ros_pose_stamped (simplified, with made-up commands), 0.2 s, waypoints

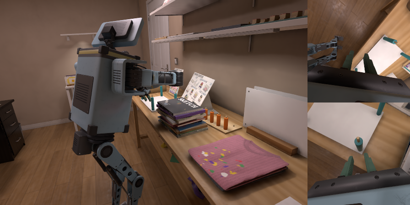R 375 51 120, 52 9 -85, 25 -97 6, 32. L 383 325 263, 2 3 -100, 100 -1 2, 30. Base. Camera -481 -994 535, 63 71 -31, 73 -67 -7
right_pose: {position: {x: 0.3754, y: 0.0512, z: 0.1202}, orientation: {x: -0.953, y: -0.129, z: -0.275, w: 0.008}}
right_gripper: {position: 0.0321}
left_pose: {position: {x: 0.3827, y: 0.3251, z: 0.2632}, orientation: {x: -0.711, y: -0.703, z: -0.017, w: 0.002}}
left_gripper: {position: 0.0305}
base: {forward: 0.0000, left: 0.0000, turn_left: 0.000}

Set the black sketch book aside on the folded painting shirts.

right_pose: {position: {x: 0.3652, y: 0.0507, z: 0.1323}, orientation: {x: -0.948, y: -0.201, z: -0.247, w: 0.007}}
right_gripper: {position: 0.0275}
left_pose: {position: {x: 0.3884, y: 0.3312, z: 0.2472}, orientation: {x: -0.708, y: -0.706, z: -0.017, w: 0.001}}
